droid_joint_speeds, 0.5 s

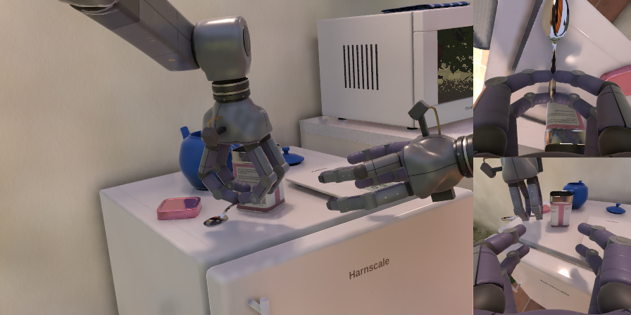R joints 76 57 -131 131 -45 -61 -154, 524 -15 926, 87 43 -26, 44 -90 0, 92, tips 22 -56 176, 22 56 176, -22 56 176, -22 -56 176. L joints 102 39 -118 86 -77 66 72, 638 110 894, 4 -7 -100, 87 49 0, 0, tips 22 10 155, 22 -9 155, -22 -12 156, -22 12 157. Torso joints 631. Camera -113 542 1178, 85 -47 -23, -51 -86 -9

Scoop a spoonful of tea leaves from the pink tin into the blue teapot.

[0.01, 0.01, 0.00, 0.01, 0.01, 0.01, 0.00, 0.39, 0.000, 0.000, 0.000, 0.000, 0.000, 0.000, 0.000, 0.000, 0.000, 0.000, 0.000, 0.000, -0.14, 0.25, 0.45, -0.01, 0.60, -0.14, -1.17, 1.00, 0.000, 0.000, 0.000, 0.000, 0.000, 0.000, 0.000, 0.000, 0.000, 0.000, 0.000, 0.000, -0.005]
